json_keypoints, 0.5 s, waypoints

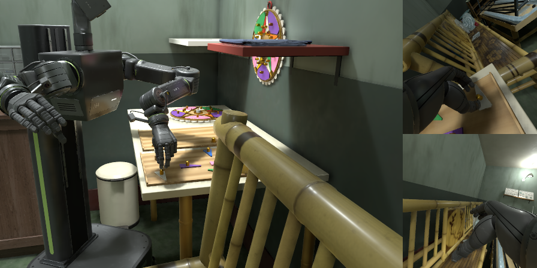R 390 -577 258, 72 1 -69, 53 -65 54, 81, tips 13 -10 103, 18 89 104, 3 90 105, -11 90 102, -24 88 86. L 419 -183 51, 0 0 -100, -67 74 0, 30, tips 13 -18 105, 20 -61 105, 5 -60 106, -8 -34 55, -18 -33 50. Base. Camera 815 -1084 437, -27 92 -29, 96 29 1
{"right": {"points": [303.7, -577.7, 341.1, 363.6, -544.0, 230.6, 416.8, -609.6, 285.3], "thumb": [12.5, -10.4, 103.3], "index": [17.7, 89.0, 104.3], "middle": [3.3, 89.7, 105.3], "ring": [-10.5, 90.0, 102.2], "little": [-23.7, 87.9, 85.7]}, "left": {"points": [419.1, -183.7, 171.2, 401.8, -164.9, 51.3, 435.5, -201.9, 51.1], "thumb": [12.7, -17.9, 104.9], "index": [20.5, -61.0, 104.9], "middle": [4.9, -60.2, 105.5], "ring": [-8.2, -34.3, 55.0], "little": [-18.2, -33.2, 50.2]}, "base": [0.0, 0.0, 0.000]}

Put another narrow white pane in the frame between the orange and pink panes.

{"right": {"points": [303.8, -577.8, 341.1, 363.6, -544.2, 230.5, 416.9, -609.6, 285.2], "index": [17.8, 89.0, 104.3], "middle": [3.3, 89.6, 105.3], "ring": [-10.6, 89.9, 102.2]}, "left": {"points": [419.8, -182.5, 169.7, 402.6, -163.7, 49.7, 436.3, -200.8, 49.6], "thumb": [12.8, -17.5, 105.0], "middle": [4.9, -60.4, 105.1], "ring": [-8.2, -34.3, 54.5], "little": [-18.1, -33.2, 50.3]}, "base": [-0.2, 0.0, 0.000]}
